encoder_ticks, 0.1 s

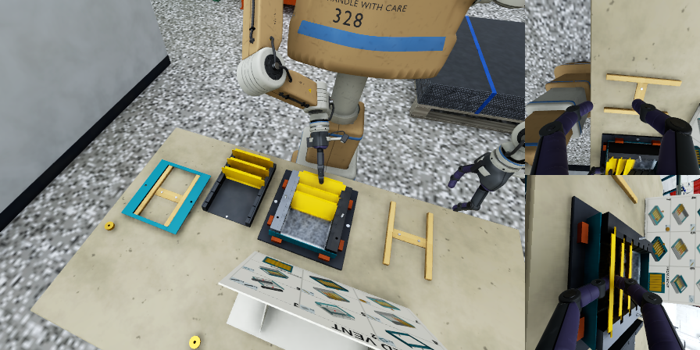R joints 63 -5 -137 103 -29 -88 174, 317 -32 59, 76 24 -60, 63 -8 77, 0, tips 0 -6 145, 0 6 146. L joints 88 51 -106 110 -70 -5 -31, 342 309 143, 0 -9 -100, 100 1 0, 55, tips 0 36 146, 0 -36 147. Torso joints 669. Base. Camera 798 -99 740, -55 -14 -82, -24 97 -1
2768,1993,485,3217,1713,1043,4024,0,0,-6,145,0,6,146,3047,2626,845,3304,1256,1989,1694,55,0,36,146,0,-36,147,669,0,0,2048

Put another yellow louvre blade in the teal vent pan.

2767,1995,487,3220,1713,1041,4021,0,0,16,132,0,-28,122,3047,2626,845,3304,1256,1989,1694,55,0,37,146,0,-36,147,669,0,0,2048
